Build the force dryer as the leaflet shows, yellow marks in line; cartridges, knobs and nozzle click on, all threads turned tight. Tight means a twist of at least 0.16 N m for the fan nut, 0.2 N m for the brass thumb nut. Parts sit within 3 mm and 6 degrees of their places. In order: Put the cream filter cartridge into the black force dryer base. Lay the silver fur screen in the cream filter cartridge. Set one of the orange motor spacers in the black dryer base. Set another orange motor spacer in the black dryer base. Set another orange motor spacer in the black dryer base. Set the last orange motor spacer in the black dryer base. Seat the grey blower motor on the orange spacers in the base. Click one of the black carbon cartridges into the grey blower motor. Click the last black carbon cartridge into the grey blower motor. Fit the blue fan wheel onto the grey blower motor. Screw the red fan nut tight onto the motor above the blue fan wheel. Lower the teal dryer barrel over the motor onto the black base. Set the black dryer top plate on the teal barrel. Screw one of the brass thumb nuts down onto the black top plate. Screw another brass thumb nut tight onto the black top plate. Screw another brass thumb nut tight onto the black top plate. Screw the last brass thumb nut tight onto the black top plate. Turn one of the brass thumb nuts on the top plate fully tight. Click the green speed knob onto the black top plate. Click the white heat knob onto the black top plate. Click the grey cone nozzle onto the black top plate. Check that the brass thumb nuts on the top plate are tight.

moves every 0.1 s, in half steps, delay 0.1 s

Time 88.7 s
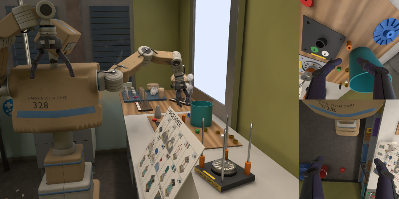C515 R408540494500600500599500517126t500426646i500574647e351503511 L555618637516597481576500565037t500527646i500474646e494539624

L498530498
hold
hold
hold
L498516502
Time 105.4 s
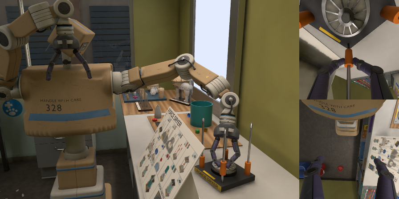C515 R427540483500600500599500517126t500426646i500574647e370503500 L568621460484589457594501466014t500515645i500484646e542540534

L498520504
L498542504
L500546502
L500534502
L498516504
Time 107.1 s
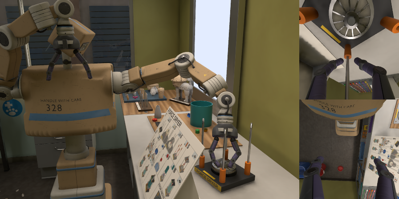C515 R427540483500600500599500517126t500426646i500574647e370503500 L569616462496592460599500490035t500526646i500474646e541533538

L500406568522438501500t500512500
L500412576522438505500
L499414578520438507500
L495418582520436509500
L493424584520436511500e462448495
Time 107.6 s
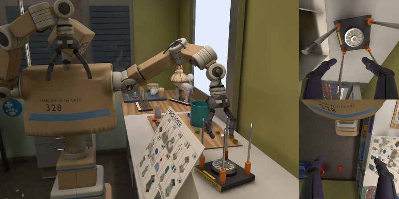C515 R427540483500600500599500517126t500426646i500574647e370503500 L570593480510597478590501543065t500541646i500459646e535519544

L489434590520434513500e456446493
L485446593519434515500e456450497
L481460597515434518500e464458509
L475474599513434518500e471466523
L469490605511434520500e481478539
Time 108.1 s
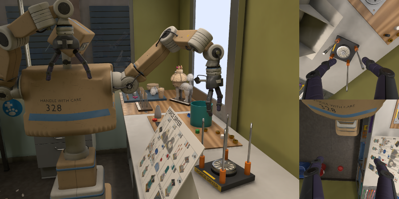C515 R427540483500600500599500517126t500426646i500574647e370503500 L567580504503600497551501586066t500541646i500459646e525507549

L463504607509434522500e490490554
R496498502 L459518603505440522500e500502572
L455530599503444520500e501510584
L453542596503448518500e503522594
L451548594501450518500e497530598
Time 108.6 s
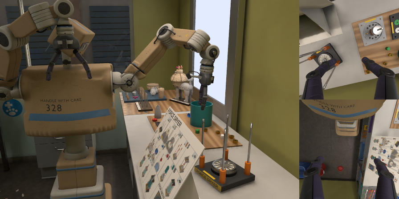C515 R427540483500600500599500517126t500426646i500574647e370503500 L558585530487599498498501600066t500541646i500459646e524508571

L451550590499452516500e489532596
L451550590497452516500e479538597
L453550590497454516500
L453550590494454514500
L455550585494456512500
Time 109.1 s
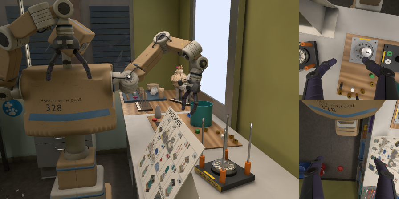C515 R427540483500600500599500517126t500426646i500574647e370504500 L545598553475596487456501590066t500541646i500459646e517519598

L456552577494460512500e463572585
L468552555496472508500e482578565
L483552531498486504500e497562536
L492536512500494502500e504530512
hold
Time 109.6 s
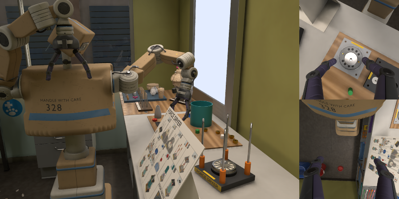C515 R427540483500600500599500516126t500426646i500574647e371504500 L538613567473593475434501575066t500542646i500459646e511534613

hold
hold
L498518504500502500500t500497500i500503500e508500496
L500542506t500494500i500508500e512504494
L500552504500502500500t500499500i500501500e516514495
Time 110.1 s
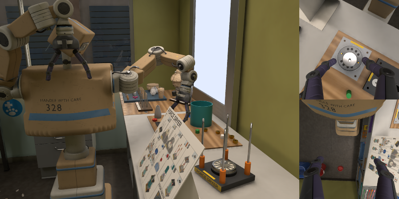C515 R427540483500600500599500517126t500426646i500574647e370503500 L538616568472593475434500575064t500540646i500460646e512534612

L498552502t500491499i500513499
L498550502t500501500i500498500
L498542502
L498526502
hold
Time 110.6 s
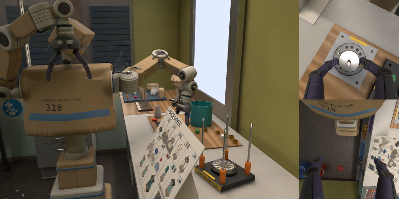C515 R427540483500600500599500517126t500426646i500574647e370503500 L538630568472593476435500576057t500537646i500464646e516540612

hold
Lt500495500i500505500
hold
Lt500495500
Lt500495500i500505500
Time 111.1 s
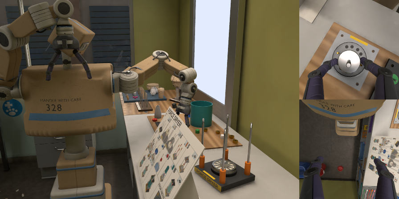C515 R427540483500600500599500517126t500426646i500574647e370503500 L538630568472593476435500576052t500535646i500466646e516540612

Lt500499500i500505500
Lt500493499i500510499
Lt500478493i500530490
Lt500465486i500547478
Lt500462483i500551473
Lt500462483i500552472
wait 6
L505466484500498500500
L513436468500496500500
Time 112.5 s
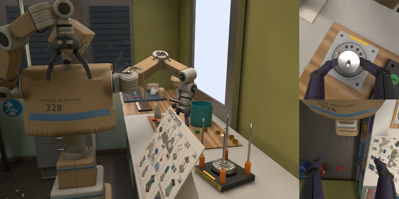C515 R427540483500600500599500517126t500426646i500574647e370504500 L538630568472593476434500575046t500531645i500469646e516540612

L517412455500496500500
L518392451500496500500
L520386447498496500500e511442460
L520394447498496500500e511442456
L520396447498496500500e512446452
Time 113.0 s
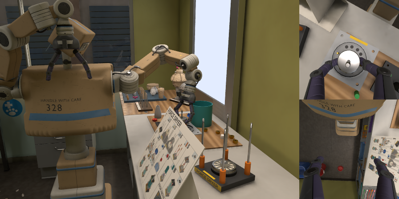C515 R427540483500600500599500517126t500426646i500574647e370504500 L543606555473593475431500573046t500531645i500469646e518527604

L520396447498494500500e512450450
L522398447498494500500e506440440
L522400445498494500500e500432428
L522402441500494500500e497438420
L526406435500494500500e501446410
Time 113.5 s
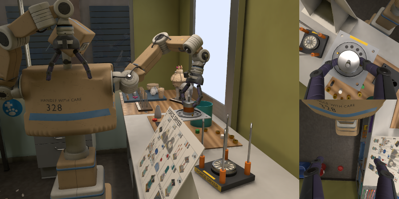C515 R427540483500600500599500517126t500426646i500574647e370503500 L550581541474593474428500569046t500531645i500469646e518511587

L530412427498494500500e505454398
L532422423498494500500e501464392
L533434415498492500500e504478388
L537448409500492498500e510496388
L539468405500490498500
